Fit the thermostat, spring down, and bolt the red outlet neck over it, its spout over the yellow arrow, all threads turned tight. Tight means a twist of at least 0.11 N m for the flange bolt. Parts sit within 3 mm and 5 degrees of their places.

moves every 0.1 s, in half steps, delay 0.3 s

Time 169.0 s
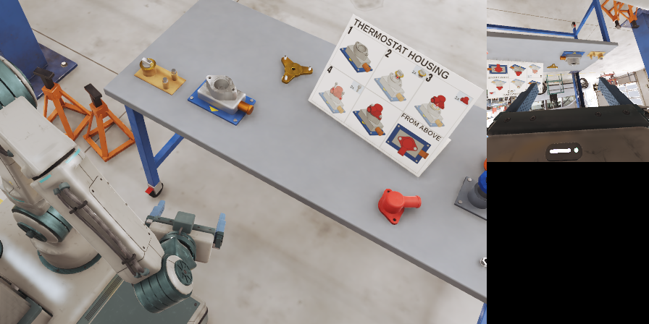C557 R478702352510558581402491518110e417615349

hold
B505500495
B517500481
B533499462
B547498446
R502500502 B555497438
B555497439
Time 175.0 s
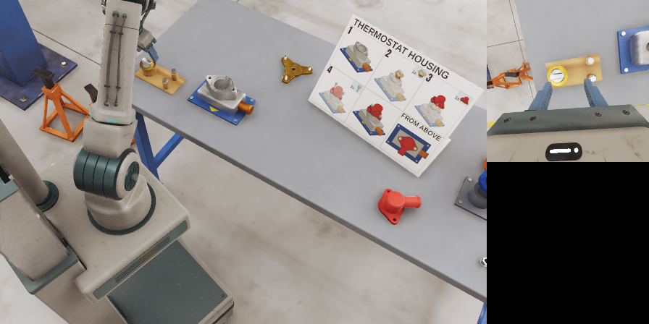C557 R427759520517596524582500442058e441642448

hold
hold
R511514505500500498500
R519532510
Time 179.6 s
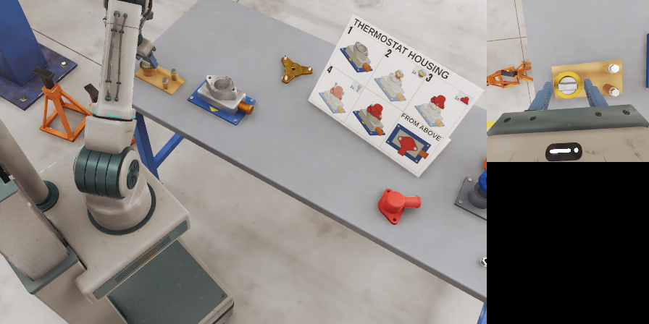C557 R429774525519595525583498445058e441652456

R500500500500500500465
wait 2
R500478498e511490491
R502454498
R506424497
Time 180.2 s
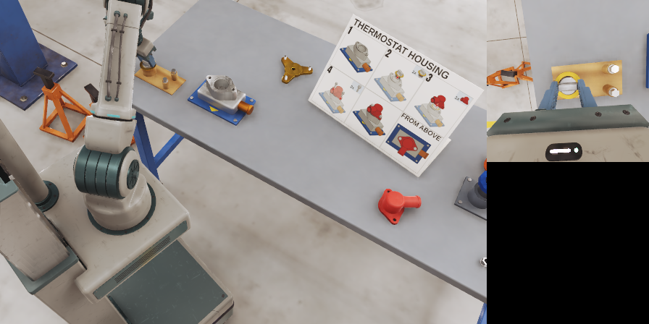C557 R429774525519595525583498445035e441652456

R515408492
R540412480
R569432465
R590460455500498500500
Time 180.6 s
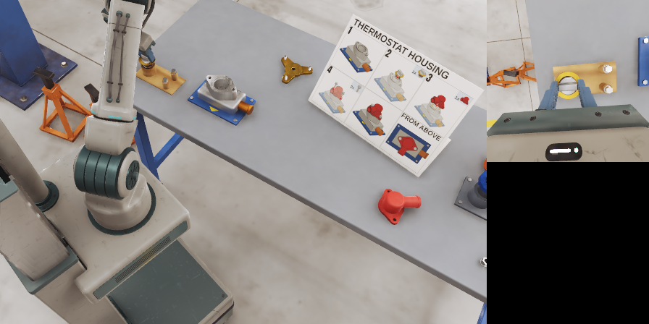C557 R429765525519595525583498445035e443647452

R598480452
R602492452e545476449
R602494452502500498500e546480451
R602494450e541482450
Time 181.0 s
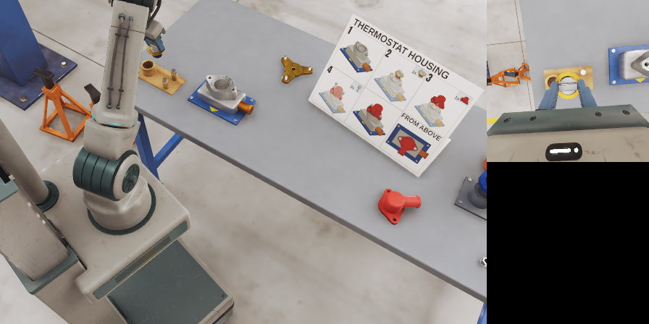C557 R444751517518595525584498446035e452635437

R602494450
R604492452
R604492452
R598494452
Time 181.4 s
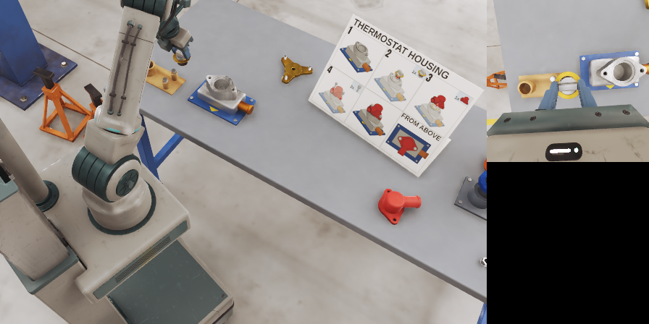C557 R465749507519595526584498446035e461632427

R588496457
R559508470500500498500
R529518485
R506516497
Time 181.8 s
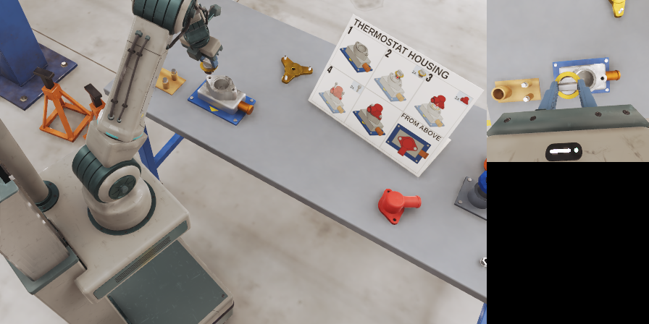C557 R483748498518595526584499446035e467631420

R500506500500500500500
hold
hold
R496512500
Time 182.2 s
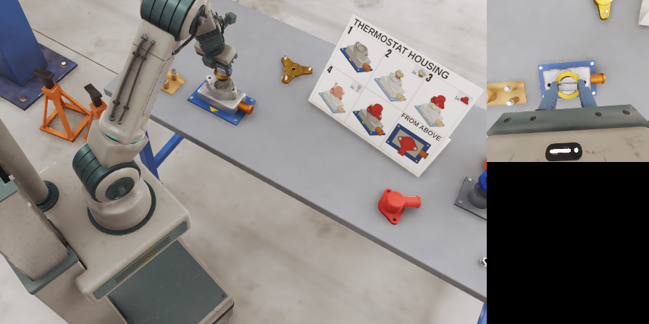C557 R491751494519595526584498446035e471631418

R492526501500500502500
R492540499
R496544498
R498540500e508518525
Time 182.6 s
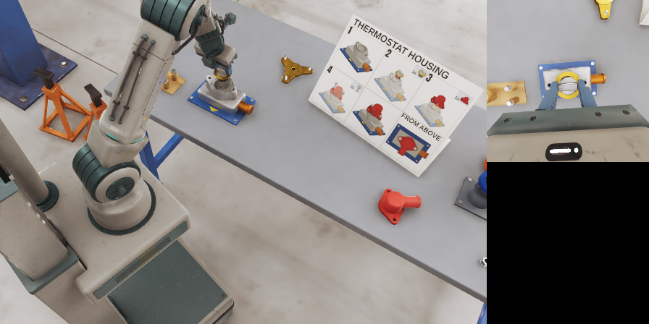C557 R491752494519595526584498446035e471632420

R498530500e508516519
R502520500e503510514
R500510500e499506510
R498504500e498502504
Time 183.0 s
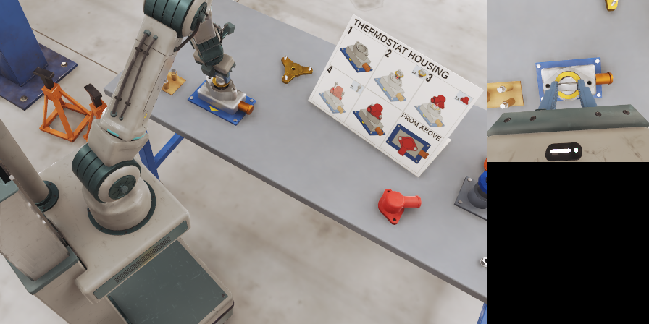C557 R490761494518595526584499446035e472636425

Re500502502
R500502500
hold
R502500500500500500521
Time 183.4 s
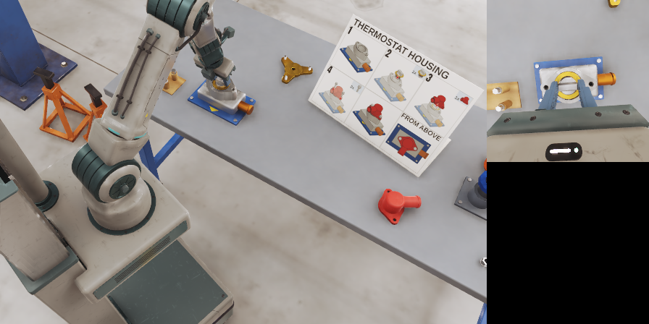C557 R490763494518595526584499446035e472636426

hold
R500500500
hold
R498498500
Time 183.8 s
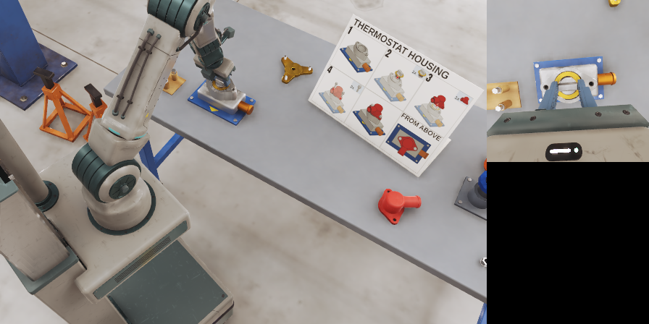C557 R490763494518595525584498446052e472636426

R497480494
R497460486
R509446469496492498503
R530446453491484495506
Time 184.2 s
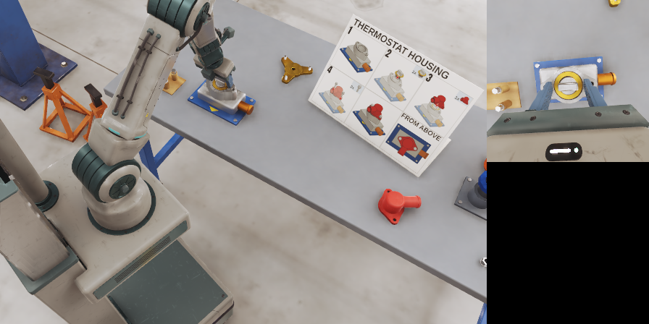C557 R490762494518595526584498446056e472636425

R561466440487474491500
R580490432485466489504
R591506427483462490500
R595506426483460490504
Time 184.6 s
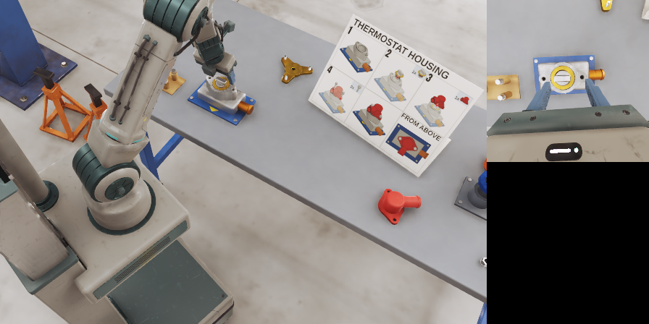C557 R493752487519595524588495452062e474630412

R593504427483460490500
R594506429483462490503
R594506429483462488500
R595506426483462488503e539520448
